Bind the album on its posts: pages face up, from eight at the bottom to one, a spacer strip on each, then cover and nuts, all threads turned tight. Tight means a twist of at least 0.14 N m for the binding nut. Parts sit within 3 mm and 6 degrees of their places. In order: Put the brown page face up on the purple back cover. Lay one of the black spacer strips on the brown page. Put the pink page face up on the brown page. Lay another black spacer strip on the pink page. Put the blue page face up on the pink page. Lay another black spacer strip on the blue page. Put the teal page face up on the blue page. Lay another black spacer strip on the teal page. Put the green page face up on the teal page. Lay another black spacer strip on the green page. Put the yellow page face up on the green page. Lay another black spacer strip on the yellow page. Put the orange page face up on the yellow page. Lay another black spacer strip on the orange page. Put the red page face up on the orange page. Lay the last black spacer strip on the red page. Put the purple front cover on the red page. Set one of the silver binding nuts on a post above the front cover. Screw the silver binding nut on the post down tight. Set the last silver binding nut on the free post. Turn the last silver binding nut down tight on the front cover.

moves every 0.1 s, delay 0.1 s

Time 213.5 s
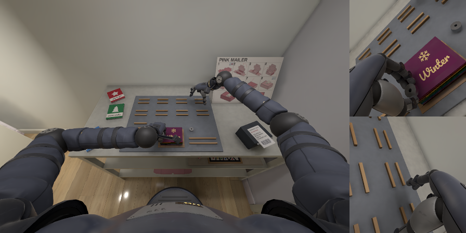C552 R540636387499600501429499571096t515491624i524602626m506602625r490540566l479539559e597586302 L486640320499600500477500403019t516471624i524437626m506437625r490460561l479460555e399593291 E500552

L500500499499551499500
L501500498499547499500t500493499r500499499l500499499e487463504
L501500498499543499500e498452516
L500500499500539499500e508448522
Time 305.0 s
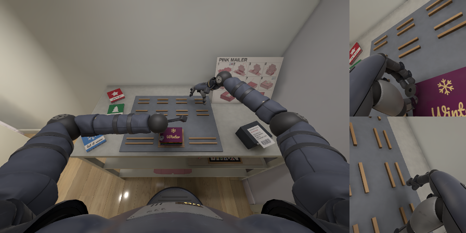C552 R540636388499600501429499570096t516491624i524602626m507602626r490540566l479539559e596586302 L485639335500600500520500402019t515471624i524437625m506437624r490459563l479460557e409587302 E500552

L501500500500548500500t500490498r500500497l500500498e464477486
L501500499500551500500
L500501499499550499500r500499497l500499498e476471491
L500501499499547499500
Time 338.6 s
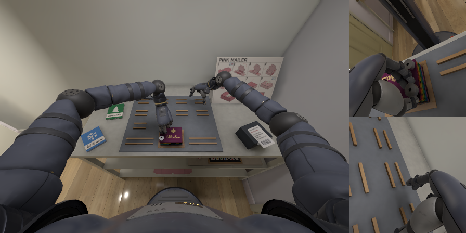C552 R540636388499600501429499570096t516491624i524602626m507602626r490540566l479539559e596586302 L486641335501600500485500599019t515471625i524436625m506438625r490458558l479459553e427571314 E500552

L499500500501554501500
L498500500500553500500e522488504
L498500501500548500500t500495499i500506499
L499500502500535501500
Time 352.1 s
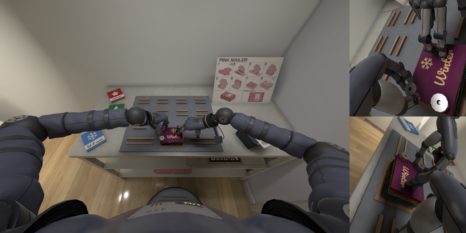C552 R520643325485599503403485517096t516491624i524603625m507602625r490540566l479539559e618594279 L485641335500600500433500426016t521469624i523436626m505441625r490457556l478458551e393579293 E500552

Rm499499501 Lt491475490m501509496
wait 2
Lt494487496i500508498m500505498
Lt500499500i500501500m499500500
Lt500501500i500498500m499499500
Lt500502500i499497500m500497500
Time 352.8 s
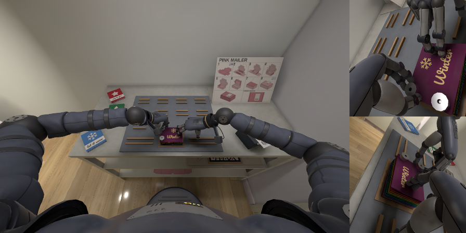C552 R520643325485599503403484517096t516491624i524603625m506602626r490540566l479539559e618594279 L485641335500600500432500427018t522470625i523435626m505440625r490457556l478458551e393579293 E500552

L501500499t499503500i500496500m500496500
Lt498507500i500493500m501491500r500501502l500501501
Lt496506500i501496500m501490500r501504504l501503503
Lt495504500m502493500r500501505l500501504
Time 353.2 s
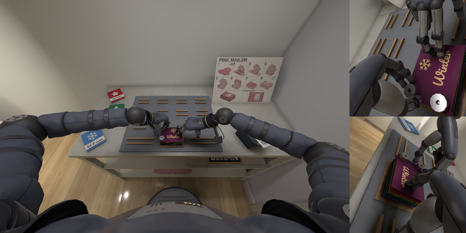C552 R520643325485599503403484517096t516491624i524603625m506602626r490540566l479539559e617594279 L486640334500600500431500427030t521476625i523429626m505433625r490458557l478459551e393579293 E500552

Rm500498500 Lm501498500r500501503l500501503
Lt497500500r500499505l500500506
hold
hold
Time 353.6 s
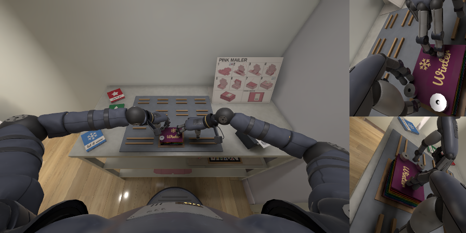C552 R520643325485599503403485517096t516491624i524603625m506603625r490540566l479539559e617594279 L486641334500600500431500427034t516478625i524429626m506428625r490459563l478461557e393579293 E500552

L500496500t500502500i500498500m500498500r500500502
Rm501498501 L500492500
L500488500r500501501
L500487499500499500500r500501501
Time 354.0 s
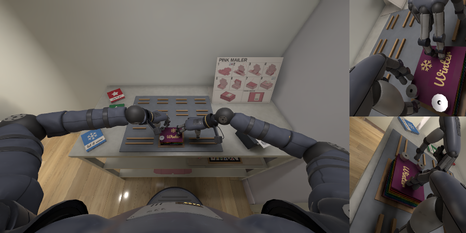C552 R520643325485599503403485517096t516491624i524603625m506603625r490540566l479539559e617594279 L486638334500600500431500427037t515479625i524427626m506427625r490459565l478460559e392578294 E500552

L500491493500491500500
L499497486500480500500
L500500477500468500500
Rm500497501 L501500473500460500500e521524508
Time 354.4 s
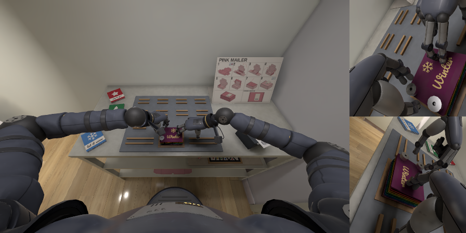C552 R520643325485599503403485517096t516491624i524603625m507603625r490540566l479539559e617594279 L485635330500600500448500415038t515480625i524427626m506427625r490460566l478460559e392579293 E500552

L501500476500464500500
L501501482500473501500
L500506490500485501500
L500511496
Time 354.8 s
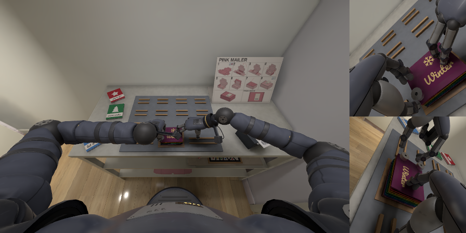C552 R520643325485599503403484517096t516491624i524603625m507603625r490540566l479539559e617594279 L486635321500600500492500400038t515480625i524427626m506427625r490460566l478460559e401588296 E500552

L499514500
L500513500
Rm500497501 L500508500
hold
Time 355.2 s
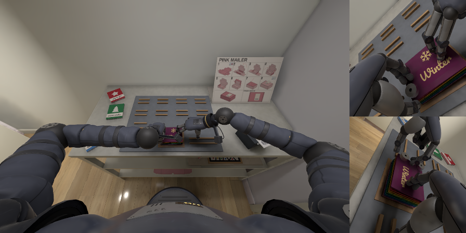C552 R520643325485599503403485517096t516491624i524603625m506602625r490540566l479539559e618594279 L486640320500600500493500400038t515480625i524427626m506427625r490460566l478460559e403592295 E500552

hold
L500502501t500490500i500510500m500508500
L501502501t500487500i500513500m500512500
Lt500488500i500510500m500512500
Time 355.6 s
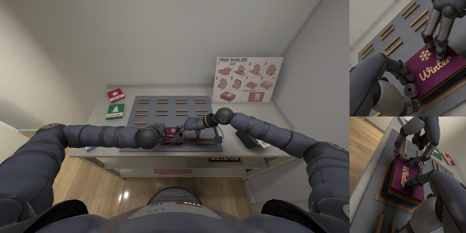C552 R520643325485599503403485517096t516491624i524603625m506602625r490540566l479539559e617594279 L486641320500600500493500400029t515475625i524431626m506431626r490460566l478460559e403592295 E500552

Lt500492498i499505499m500503499r500500499
Lt502481493i498508496m500506496r500500497l501500498
Lt503472488i498513495m499511494
Lt503472488i498513495m499512494r500500497l501500497
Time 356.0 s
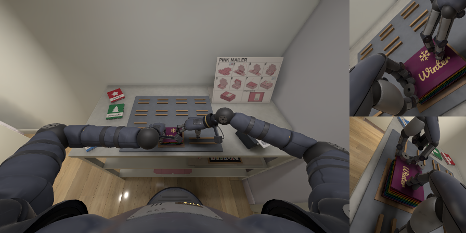C552 R520643325485599503403485517096t516491624i524603625m506602625r490540566l479539559e617594279 L486641320500600500493500400019t515470624i523437625m506436625r490460564l479460558e403592295 E500552

Lt502481493i499509497m500509496r500500497
Lt501479492i498510496m500510495r500500497l500500498
Lt501480493i498509497m500509496r500500497l500500498
Lt501481494r500500497l500500498
L500500500500501500500i499508498m500508497l500499498
L500500500500504500500r500499498l500499498
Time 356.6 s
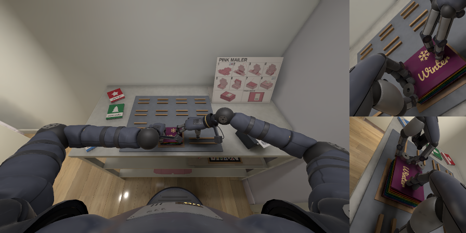C552 R520643325485599503403484517096t516491624i524603625m506603625r490540566l479539559e617594279 L486641320500600500493500400018t516469624i523437625m506436624r490460560l479460554e403592295 E500552

L499500500500508500500r500499498l500499498
L500500501500513500500l500499498e489489498
L500500501499516500500t500480493i498510497m500509497r499499499
Rm500496500 L500500500499518500500
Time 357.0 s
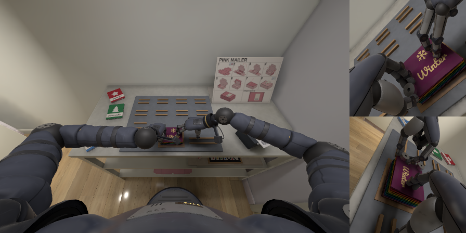C552 R520643325485599503403485517096t516491624i524603625m506602625r490540566l479539559e618594279 L486641320500600500482500402018t516469624i524437625m506436624r491459557l478459552e400590294 E500552

L501500500500519500500t500476491i498512496m500509496r499499499
L501500500500519500500t499474489i499513495m500510495r500498499
L501500500500518499500t499472488i499514495m500511495
Rm499497501 L501500500500514499500
